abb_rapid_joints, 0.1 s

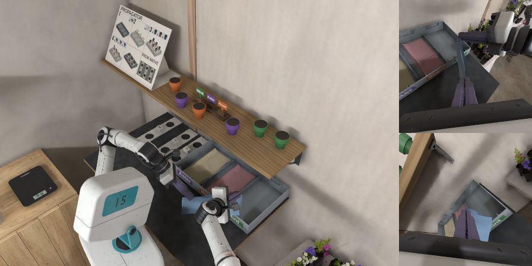R joints 144 35 -112 119 -104 53 142, 527 -48 1066, 81 29 -51, -30 -54 -78, 2. L joints 132 47 -81 119 -62 74 58, 368 52 1070, 37 -48 -79, -45 -84 30, 2. Torso joints 193. Base. Camera -77 -660 2153, 43 61 -66, 82 -57 -1
T_ROB_R: MoveAbsJ [144.1,34.8,-112.4,119.0,-104.5,53.4,142.4], vmax, fine, tool0;
T_ROB_R: g_MoveTo 2.1;
T_ROB_L: MoveAbsJ [131.9,46.9,-81.4,118.6,-62.1,74.3,58.2], vmax, fine, tool0;
T_ROB_L: g_MoveTo 2.0;
Set_torso [192.9];
Set_base [0.0,0.0,0.0];

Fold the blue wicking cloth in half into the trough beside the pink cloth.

T_ROB_R: MoveAbsJ [140.9,38.0,-112.1,118.7,-107.1,47.5,139.0], vmax, fine, tool0;
T_ROB_R: g_MoveTo 0.0;
T_ROB_L: MoveAbsJ [133.7,45.2,-82.4,119.4,-63.8,74.0,65.2], vmax, fine, tool0;
T_ROB_L: g_MoveTo 1.5;
Set_base [-0.1,0.0,0.0];
